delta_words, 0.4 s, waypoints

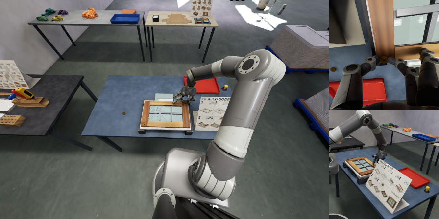R 185 759 578, 0 100 0, -98 0 19, 19, tips 0 -22 175, 30 101 174, 0 20 178, -30 105 172. Base. Head 11 57. Camera 1681, 0 84 54, 100 0 0

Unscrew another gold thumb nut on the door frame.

R right 2 cw 12 open 9t500494500i500500500m500505500r500497501 B500500500 E496502
